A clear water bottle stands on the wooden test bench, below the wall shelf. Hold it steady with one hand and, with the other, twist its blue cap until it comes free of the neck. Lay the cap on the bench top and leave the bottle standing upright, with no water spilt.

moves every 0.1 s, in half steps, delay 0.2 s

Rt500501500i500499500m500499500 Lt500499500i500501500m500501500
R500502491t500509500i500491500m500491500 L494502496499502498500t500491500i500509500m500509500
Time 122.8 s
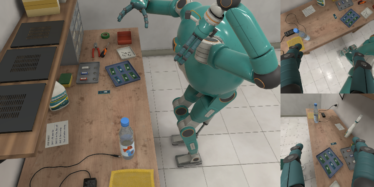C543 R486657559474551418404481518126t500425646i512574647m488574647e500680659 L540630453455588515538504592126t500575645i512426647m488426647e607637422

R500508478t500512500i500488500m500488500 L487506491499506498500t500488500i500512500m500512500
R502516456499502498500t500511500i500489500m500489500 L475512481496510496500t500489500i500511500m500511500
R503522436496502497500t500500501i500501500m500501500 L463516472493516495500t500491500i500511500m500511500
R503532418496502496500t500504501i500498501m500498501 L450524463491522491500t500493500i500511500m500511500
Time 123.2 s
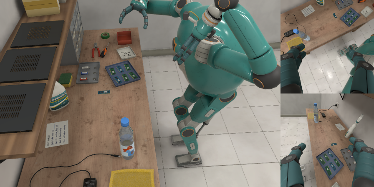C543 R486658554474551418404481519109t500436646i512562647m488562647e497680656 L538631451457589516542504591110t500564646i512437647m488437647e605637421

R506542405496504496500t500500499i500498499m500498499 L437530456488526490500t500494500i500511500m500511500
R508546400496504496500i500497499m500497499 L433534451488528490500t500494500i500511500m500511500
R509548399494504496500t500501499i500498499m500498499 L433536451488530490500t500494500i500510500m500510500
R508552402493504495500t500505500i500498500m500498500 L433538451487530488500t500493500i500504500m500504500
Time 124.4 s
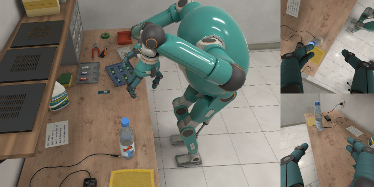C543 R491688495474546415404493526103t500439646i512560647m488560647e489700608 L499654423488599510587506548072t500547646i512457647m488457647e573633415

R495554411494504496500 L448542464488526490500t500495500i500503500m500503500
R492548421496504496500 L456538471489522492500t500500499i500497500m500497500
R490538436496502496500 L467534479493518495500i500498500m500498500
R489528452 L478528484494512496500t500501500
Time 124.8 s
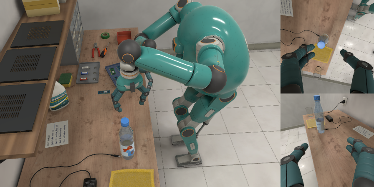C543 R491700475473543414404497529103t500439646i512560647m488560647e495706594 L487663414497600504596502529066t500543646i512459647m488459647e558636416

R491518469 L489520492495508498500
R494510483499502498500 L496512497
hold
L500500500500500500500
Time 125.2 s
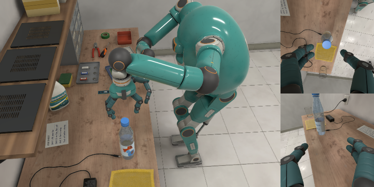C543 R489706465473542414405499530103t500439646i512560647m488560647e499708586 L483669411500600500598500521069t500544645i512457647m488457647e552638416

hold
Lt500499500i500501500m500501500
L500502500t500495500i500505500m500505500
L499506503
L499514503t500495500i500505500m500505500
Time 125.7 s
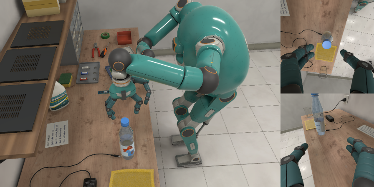C543 R489706465473542414405500530103t500439646i512560647m488560647e500709585 L483669411500600500598500521069t500543646i512457647m488457647e552638416

L499522503t500495500i500505500m500505500
L498530501t500495500i500505500m500505500
L498534501500502500500t500495500i500505500m500505500
L499532503t500495500i500505500m500505500
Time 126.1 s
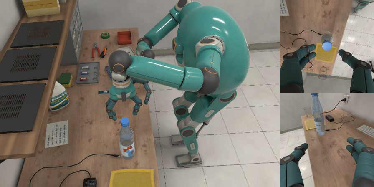C543 R489706465473542414405500530103t500439646i512560647m488560647e500709585 L482672411500600500598500521058t500538646i512463647m488463647e553638416

L500528500t500495500i500505500m500505500
L500520500t500495500i500505500m500505500
L500514500t500495500i500505500m500505500
L500508500t500495500i500505500m500505500
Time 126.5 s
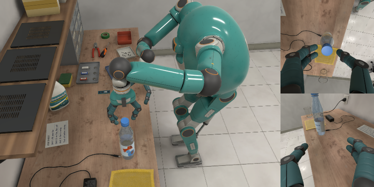C543 R489706465473542414405500530103t500439646i512560647m488560647e500709585 L482678412500600500598500520047t500532646i512468647m488468647e554639415

Lt500494500i500505500m500505500
Lt500494500i500505500m500505500
Lt500494500i500505500m500505500
Lt500494500i500505500m500505500
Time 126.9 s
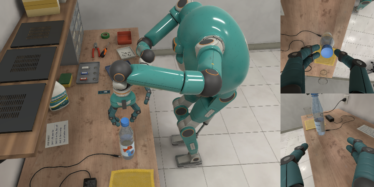C543 R489706465473542414405500530103t500439646i512560647m488560647e500709585 L482681412500600500598500520036t500526646i512474647m488474647e555640415

Lt500494500i500505500m500505500
Lt500499500i500505500m500501500
Lt500492497i500505498m500506498
Lt500480491i500514495m500515495
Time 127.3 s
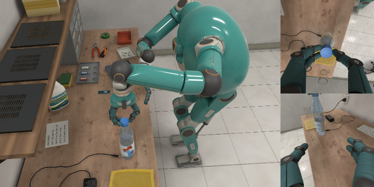C543 R489706465473542414405500530103t500439646i512560647m488560647e500709585 L482680412500600500598500520025t500521646i512479647m488478647e555640415

Lt500469484i500522491m500523491
Lt500468483i500524490m500525490
Lm500526489
Li500525489
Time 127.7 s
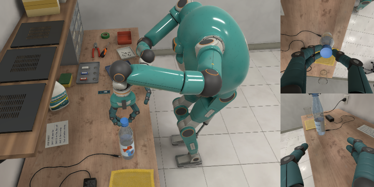C543 R489706465473542414405500530103t500439646i512560647m488560647e500709585 L482681412500600500598500520022t500519645i512480646m488479646e555640415

Rt500501500
R501500497t500509500i500491500m500491500 L501494502
R498502492t500512500i500489500m500489500e496494497 L500488509
R497506486i500489500m500489500 L500482522
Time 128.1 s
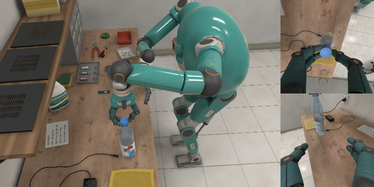C543 R489706465473542414405500530103t500440646i512560647m488560647e500709585 L482681412500600500598500520021t500518645i512480646m488479646e555640415

R495510480t500506500i500496500m500496500 L500480540
R492512471t500501500i500501500m500501500 L503480559e497488504
R490516462t500496500i500497500m500497500 L503486572
R490518458t500497500 L502492580
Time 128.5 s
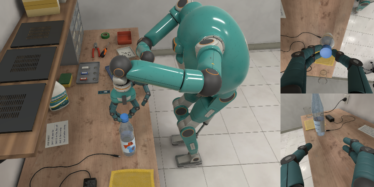C543 R488707462473542414405500530081t500451646i512549647m488549647e500708583 L482678416500600500598500520021t500518645i512480646m488479646e555639415

R491520455t500503500 L504500583502500499500
R490518458t500506500i500497500m500497500 L503504577
R490516462t500504500i500499500m500499500 L502508566
R492514471499498503500t500503500i500497500m500497500e503486476 L501512551
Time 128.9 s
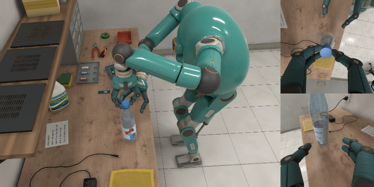C543 R486711453473542414405500530081t500449646i512547647m488547647e502706576 L483676432500600500598500520021t500518645i512480646m488479646e553638416

R495510476t500507500i500493500m500493500e502488481 L502516535
R495508482500500500500t500501500i500498500m500498500e503492485 L502514521
R498504487t500498500i500502500m500502500 L501512511
R499502494 L500508504
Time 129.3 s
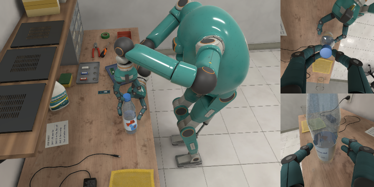C543 R484714446473542413404499529072t500455646i512544647m488544647e503703570 L483679444500600500598500520021t500518645i512480646m488479646e551638417

hold
hold
Rt500500499i500499500m500499500
Rt500505500i500495500m500495500
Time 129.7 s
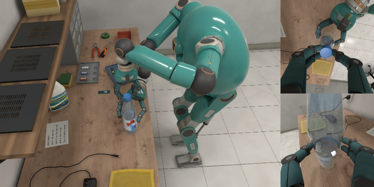C543 R484715444473542413405500530075t500453646i512545647m488545647e504703569 L483681445500600500598500520021t500518645i512480646m488479646e550639417

hold
Rt500505500i500495500m500495500
Rt500504500i500495500m500495500
Rt500504500i500495500m500495500
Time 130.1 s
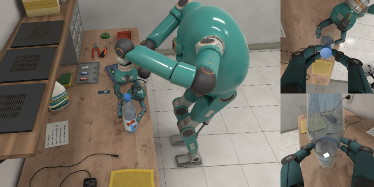C543 R484715445473542413405500530069t500456646i512542647m488542647e504703569 L483681445500600500598500520021t500518645i512480646m488479646e550639417

Rt500505500i500495500m500495500
Rt500505500i500495500m500495500
Rt500500499i500495500m500495500
Rt500499500i500495500m500495500
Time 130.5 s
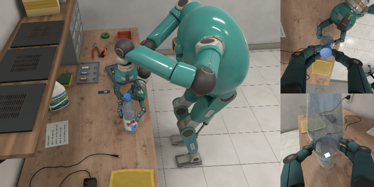C543 R484715445473542413405500530060t500460646i512537647m488537647e504703569 L483681445500600500598500520021t500518645i512480646m488479646e550639417

Ri500495500m500500499
Ri500495500m500501500
Rt500504499i500498499m500497499
Rt500510499i500495499m500493499
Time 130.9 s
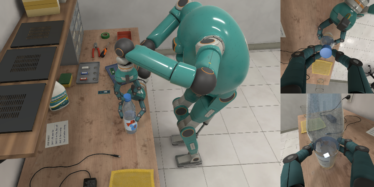C543 R484715445473542413405500530056t500460646i512533647m488534647e504703569 L483681445500600500598500520021t500518645i512480646m488479646e550639417

Rt500514498i500492498m500489499
Ri500491498m500491499
Rt500513498i500490498m500490499
Rm500490498
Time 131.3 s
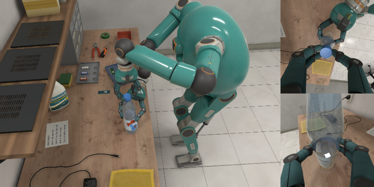C543 R484715445473542413405500530052t500463645i512532647m488533646e504703569 L483681445500600500598500520021t500518645i512480646m488479646e550639417

Lt500471485
hold
L500500500500492500500
L500500500500482500500
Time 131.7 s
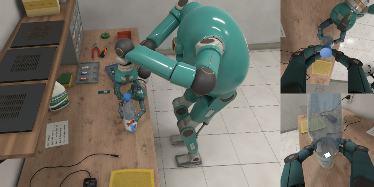C543 R484715445473542413405500530050t500463645i512530646m488531646e504703569 L483681445500600500598500520021t500518645i512480646m488479646e550639417

L500500500500460500500
L500500500500434500500
L498498501500412500500e501494502
Rt500511498i500491498m500488498 L496500502500398500500
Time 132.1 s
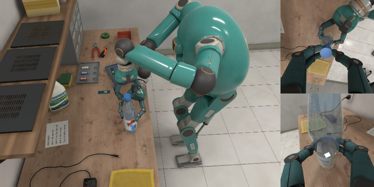C543 R484715444473542413404500529049t500465645i512530646m488531646e504703569 L483681445500600500592500540021t500518645i512480646m488479646e550639417

Rt500511498i500491498m500487498 L496500502498390501500
Ri500492499m500486498 L497498499498386501500
Rt500508499i500494500m500487498 L496498497499386503500t500472486i500526488m500528487
Rt500507499i500495500m500489498 L496498497496386502500
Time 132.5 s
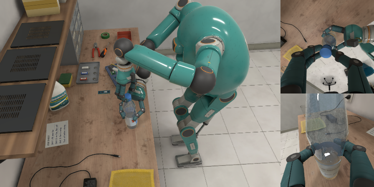C543 R484715444473542413404500529032t500474644i512521645m488525646e504703569 L483681446501600501539499592021t500517644i512479647m488478647e550638417

Rt500507499i500494499m500491498 L498500496496388500500e501492502
Rt500507499i500494499 L498500496496388502500
Rt500507499i500494499m500493499 L498498496496386502500
Rt500506499i500495499m500494499 L500498496497388499500
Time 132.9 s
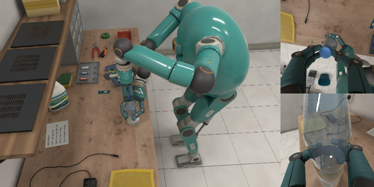C543 R484715444473542413404500529020t500479643i512516645m488517645e504703569 L482680446501600501468499595021t500517644i512479647m488478647e550638417

Rt500505499i500495499m500494499 L497498495497386499500
Rt500505499i500495499m500495499 L498498496498386501500
Rm500495499 L501498497498388501500m500526490
L500498496498388501500e503494501
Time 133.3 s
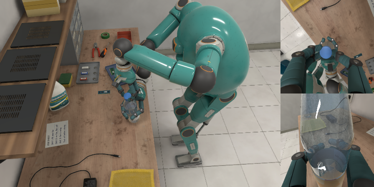C543 R484715444473542413404500530008t500485642i512510644m488511644e504703569 L482680445501600501405500530021t500519645i512480647m488479645e550637417

Rt500503500i500496500m500496499 L498498496498386501500t500469484i500523489m500523492
L498498496497386504500
Rt500504499i500496499m500496499 L500498496497384504500t500467482i500521490
Rt500504499i500495498m500496499 L500498496497384504500
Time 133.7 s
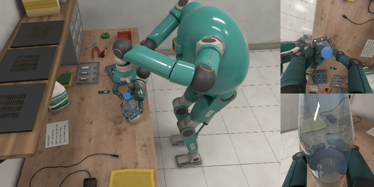C543 R483715444473542413404500529005t500487642i512509644m488509644e504702569 L483680445502600501408502460022t500521646i512483645m488480644e550637417

Rt500505499 L501498497496386502500
Ri500496499m500497500 L503500501498388501500i500518493e505490502
Ri500496500m500497500 L501498502499386503500
L501498502499386503500
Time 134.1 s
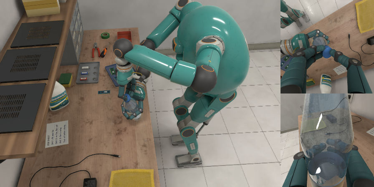C543 R484715445473542413404500529000t500489642i512506643m488506643e504703569 L483680444501600500468501405014t500515644i512486644m488481645e550637417

Rt500504499i500496499m500496499 L502498499499398503500
Ri500496499 L500498500499414503500
Rt500505499i500496499 L499496498499442503500
Rm500497499 L497492499
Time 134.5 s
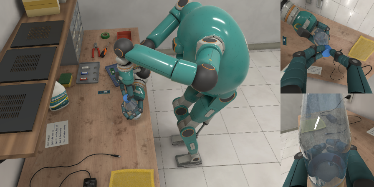C543 R483715445474542413404500529000t500489643i512505644m488505644e504703569 L484680445501600501551500414014t500515644i512486644m488481646e551636417

Rm500496499 L499486498498492501500
Ri500496499 L500476500498498501500
Rm500496499 L499470498
L500472500t500481489
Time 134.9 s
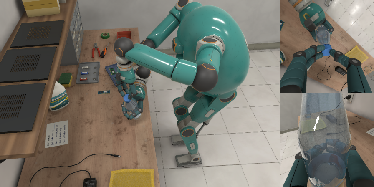C543 R484714444474542413404500529000t500491643i512504643m488503643e504702569 L484678445501600501566500425014t500514644i512485645m488481646e551635417

L500484500t500490496i500512495m500512496
Rt500501501i500499501m500499500 Lt500514510i500494505m500493506
Lt500512510i500495506m500494506
Lt500509508i500497504m500497504
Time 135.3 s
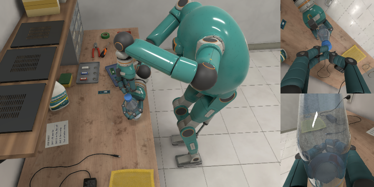C543 R484715445473542413405500530000t500491643i512502643m488502643e504703569 L483673444500600500566500425000t500497637i512496642m488495641e550635418

R500500500500500500500t500503499i500497499m500498499 Lt500502504i500501502m500502502
Rt500506498i500495498m500497499 Lt500504501i500497500m500498500
R501500502500500500500t500503499i500497499m500499500 L500496500500502500500t500514500i500488500m500489500
R502498504498500501500t500503499i500497499m500498500 L501492502500506500500t500522500i500479500m500480500
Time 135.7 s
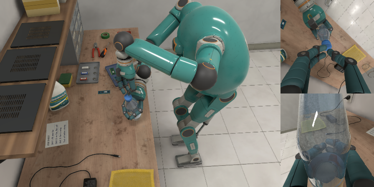C543 R484715444473542413405500530000t500489644i512504645m488502644e504703569 L484673444500600500566500425000t500508646i512492647m488490647e550635418

R503496505495500503500t500501499i500498499m500499499 L501486506500512500500t500527500i500474500m500474500
R502494508490500503500m500498499 L504480512500520500500t500526500i500474500m500474500
R503494510487500505500 L506478521500526500500
R505496513485500505500 L512482532500530500500
